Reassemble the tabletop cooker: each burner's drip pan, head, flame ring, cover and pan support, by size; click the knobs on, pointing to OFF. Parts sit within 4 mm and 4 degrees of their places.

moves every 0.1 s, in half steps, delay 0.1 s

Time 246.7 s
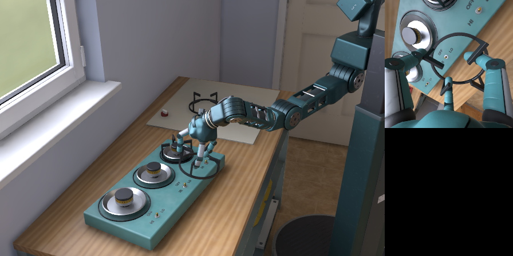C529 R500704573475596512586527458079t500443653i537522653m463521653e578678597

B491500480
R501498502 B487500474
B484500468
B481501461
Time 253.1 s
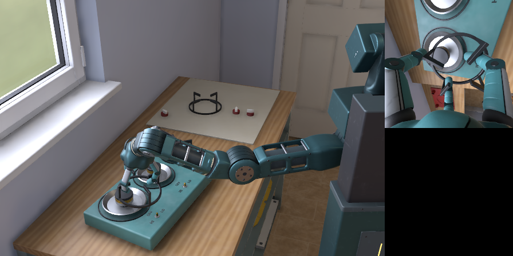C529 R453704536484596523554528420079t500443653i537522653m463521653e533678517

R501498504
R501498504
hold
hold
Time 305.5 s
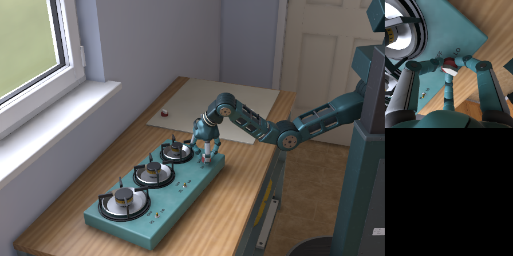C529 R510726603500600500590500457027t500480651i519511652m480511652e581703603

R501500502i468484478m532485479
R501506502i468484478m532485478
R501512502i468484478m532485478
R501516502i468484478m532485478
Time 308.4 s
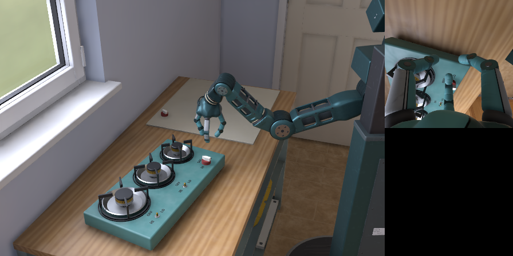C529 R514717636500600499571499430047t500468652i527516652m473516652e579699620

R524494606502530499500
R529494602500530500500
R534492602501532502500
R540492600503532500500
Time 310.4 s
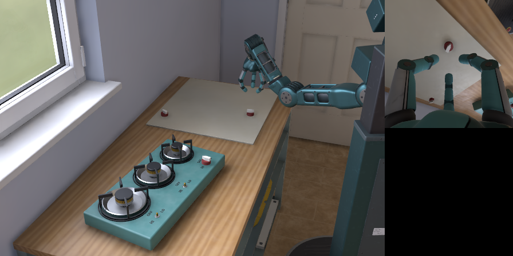C529 R565710722499600500478499403047t500468652i528516652m473516652e599694670

hold
hold
R500518500
R500542500
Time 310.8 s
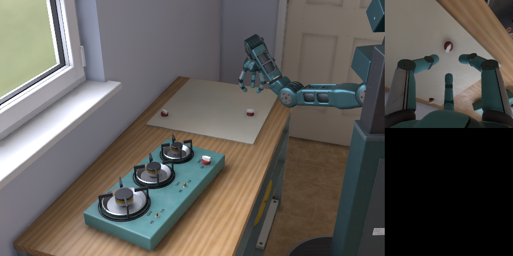C529 R565712722499600500478500403047t500468652i528516652m473516652e599695669

R498572501500502497500
R498592501
R499598498500500500500
R500590500
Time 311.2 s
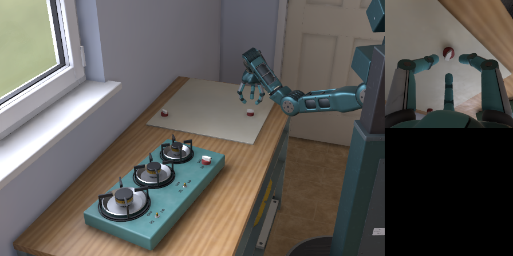C529 R565730722501600500477500403047t500468652i528516652m473516652e602705666

R501568502
R500542500
R500520500
hold
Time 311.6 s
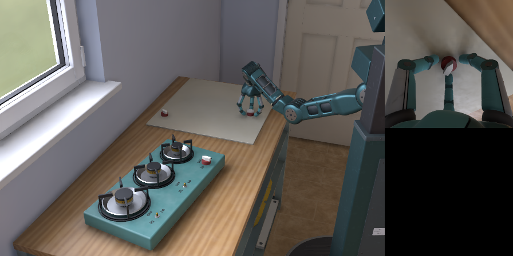C529 R565741722500600500477500403047t500468652i528516652m473516652e604710664

hold
Rt500503500i498499500m502499500
Rt500508500i493496500m507496500
Rt500512500i490494500m510494500
Rt500512500i490494500m510494500
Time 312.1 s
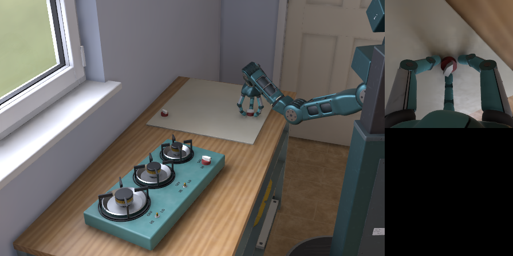C529 R565741722500600500477500403034t500476652i522513652m478513652e605711664

Rt500512500i490494500m510494500
Rt500509496i488493494m512493494
Rt500518489i477487484m524486484
Rt500526483i468481475m533481475
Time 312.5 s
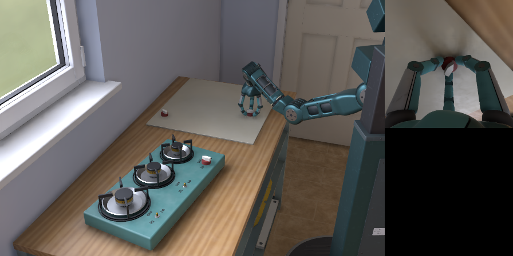C529 R565741722500600500477500403028t500478653i520511653m480512653e605711664

R500498500i469482478m532482477
R500472500t500525486i471483480
R500450500
R500462500
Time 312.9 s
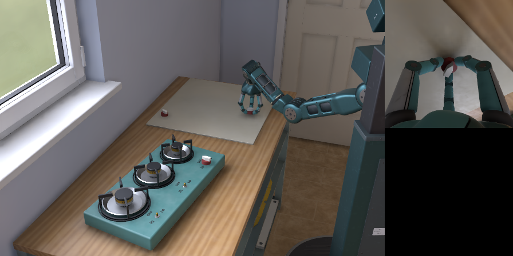C529 R565735722500600500477500403027t500479652i519511651m480511652e603708665

hold
R500498500
hold
R500492500
R500458500
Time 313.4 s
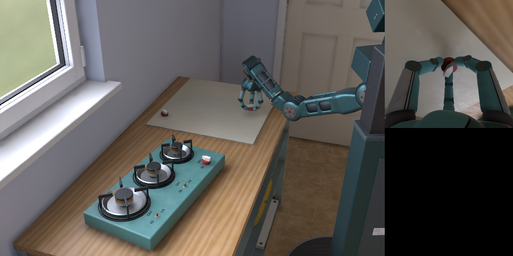C529 R565734722500600500477500403027t500479652i519511651m480511652e603707665

R500426500
R500428500
R497450500501502502500
R478476496501508512500
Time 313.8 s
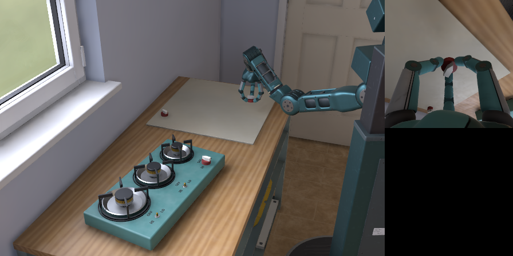C529 R565720722500600500477500403027t500479652i519511651m480511652e600699668

R454492494501514522500
R437496491499522530500
R424492490498526538500
R413486489497532544500
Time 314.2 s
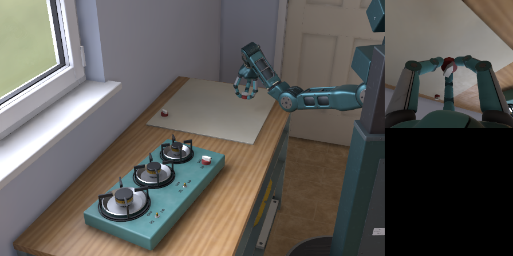C529 R553718721482598502465495407027t500479652i519511651m480511652e598697667

R406482486495538548500
R406478486493540549500
R409472487492540550500
R415468487487542551500
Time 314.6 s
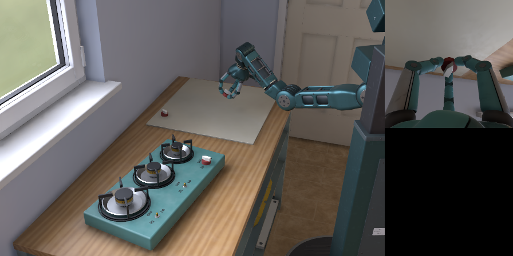C529 R532713718449586508445475420027t500479652i519511651m480511652e594694664

R420466488483542549500
R427466491481542546500
R433464492481544546500
R440464492478546545500
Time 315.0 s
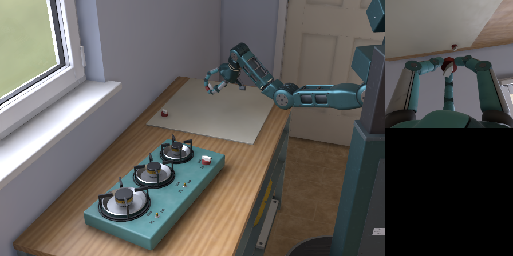C529 R514705716426565519437445445027t500479652i519511651m480511652e591691661

R447466491476544542500
R454468491472544540500
R460472492469546539500i471484481m531481477
R467478492468548538500
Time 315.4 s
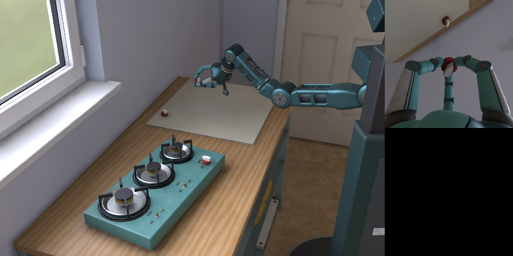C529 R502697715418545536446419479027t500479652i519511651m480511652e588688658

R471482491467548533500
R477484489465546533500
R482490486463546531500
R488498484461548528500
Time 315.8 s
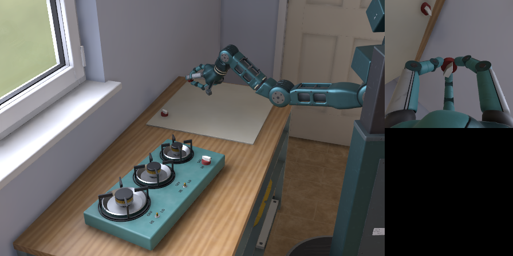C529 R496694713425536555469407518027t500479652i519511651m480512652e585686655

R490504480460548526500
R495508476458548523500i472485481m531480477
R498514470456548522500i472485482m531480477
R500518463452548519500i472485482m531480477
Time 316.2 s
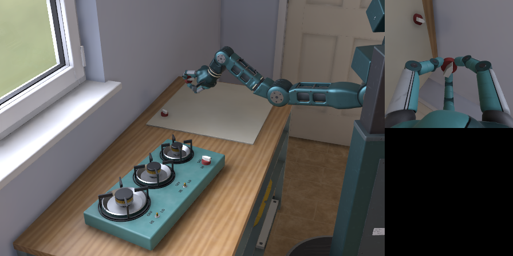C529 R495695709440542568500415552027t500479652i518511651m480512652e582683651

R502520459453548517500i472485482m532480477
R504524450451548513500i472485482m532480477
R506528444449548512500i472485482m532480477
R508526435450548509500i472486482m532480477
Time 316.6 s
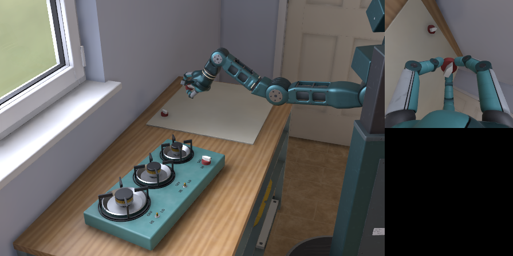C529 R496701698460562568533441574027t500479652i518511651m480512652e580680647

R507526428449548505500i472486482m532480477
R508526418447548501500t499524486i472486482m532480477
R509522413446548500500t499524486i472486482m532480477
R508518405446548497500t499524486i472486482m532480476
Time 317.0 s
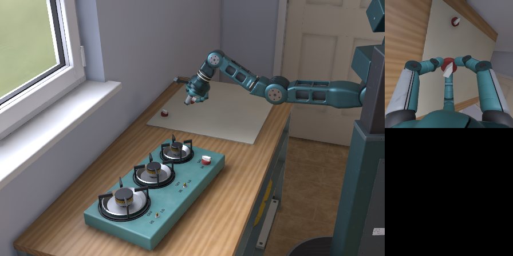C529 R498707681480585550562472573027t500479652i518511651m480512652e578676643

R508516401447546494500t499524487i472486483m532480477
R505508408449540495500t499520489i471486482m532479476
R505502415455536493500i471486482m532480477
R506500429463530492500i471486482m532480477
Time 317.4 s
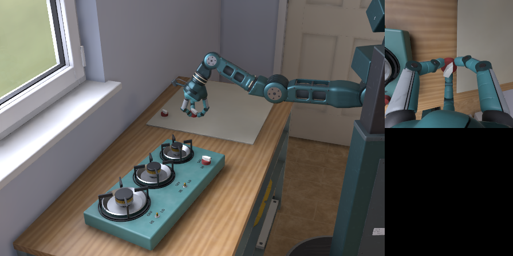C529 R499710659495598517583495555025t500482650i518511651m480512652e576673639

R502498442471524494500i471486482m532480477
R501498467483512497500t499520490i471487482m532480477
R500498490494504499500t499520490i471487482m532480477
Rt499520489i470487481m532480476
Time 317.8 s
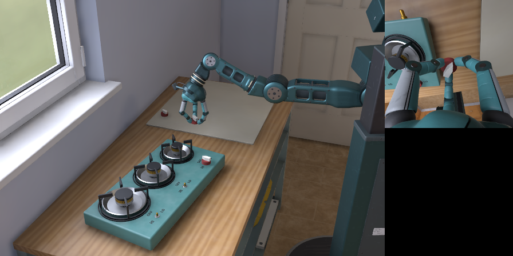C529 R500710648500600500590500543025t500482650i518511651m480512652e576673638

Rt499520489i470487482m532480476
Rt499520489i470487482m532480476 B500500501
Rt499519489i470487482 B501500507
Rt499519489i470488482 B504500520
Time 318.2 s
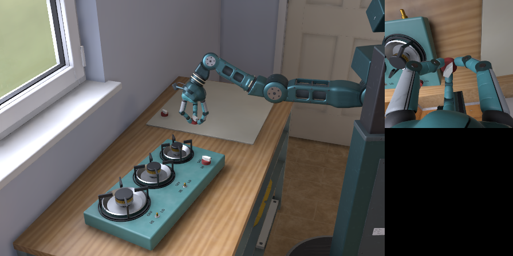C529 R499710648500600500590500543025t500482650i518511651m480512652e576673638

R500500497t499519489i470488482 B507500534
Rt499519490i470488482 B509500547
Rt499519490i470488482 B510501557
R499500498t499519490i470488482 B512501566
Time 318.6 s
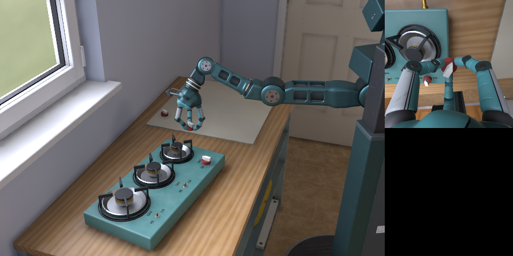C529 R493710629500600500584500555025t500482650i518510651m480512652e570673630

Rt499519490i470489482 B513501570
Rt499519490i470489482 B514501572
R500500500t499519490i470489482 B514501572
Rt499519490i470489482 B513501569
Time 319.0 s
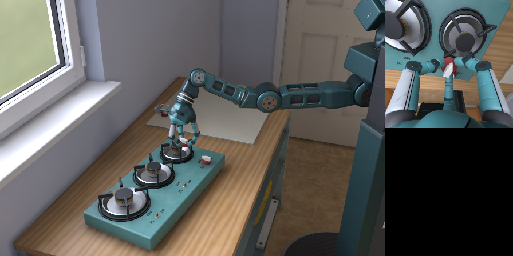C529 R489710598500600500570500572025t500482650i518510651m480512652e564673615

Rt499518490i470489482 B512501564
Rt499518490i470489482m533481475 B510501555
R501498502t499518490i470489482 B508500544
Rt499518490i470490482 B506500531
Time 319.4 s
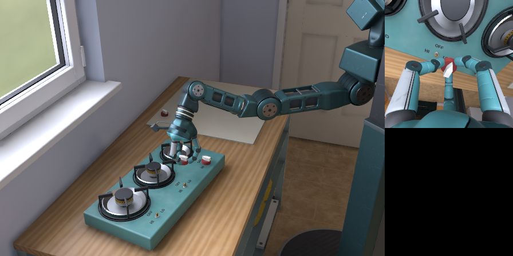C529 R490710573500600500556500583025t500482650i518510651m480512652e561673603

Rt499518491i470490483 B504500518
R500500503t499518491i470490483
Rt499518491i470490483
R501498502t499518491i470490483
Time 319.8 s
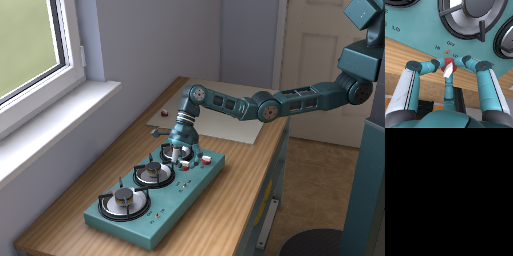C529 R491710569500600500553500585025t500482651i518510651m480512652e561673601

Rt499518491i470490483
Rt499518491i470491483
Rt499518491i470491483
Rt499518491i470491483
Rt499517491i470491483
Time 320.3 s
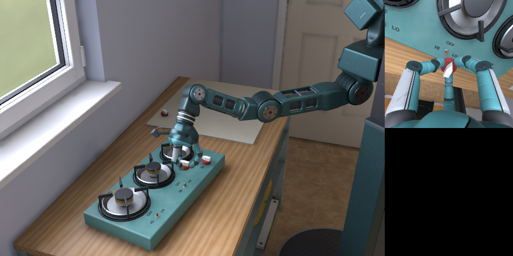C529 R491710569500600500553500584025t500482651i518510651m479512652e561673601

Rt499517490i470491483m534481475
Rt499517491i470491483m534481475
R500504500t499517491i470491483m534481475
R500516497500502500500t499517491i470492483m534481475
R500532493500506500500t499517491i470492483m534481475
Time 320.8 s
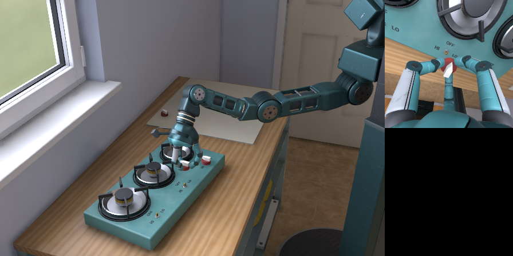C529 R491712569500600500554500584025t500482651i518510651m479512652e561674601

R499542491500508500500t499517491i470492483m534481475
R499546491500506500500t499516491i470492483m534481475
R499544496t499516491i470492483m534481475
R499536498t499517491i470492483m534482475
